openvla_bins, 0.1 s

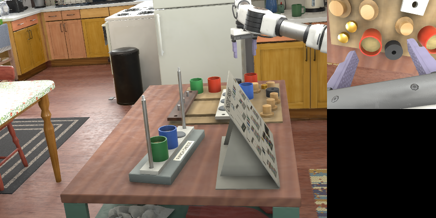R 369 -249 2095, 9 94 32, -97 15 -17, 79. Base. Camera 1501, -10 -94 -31

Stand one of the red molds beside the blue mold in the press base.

136 138 139 128 128 128 182 128 128 128
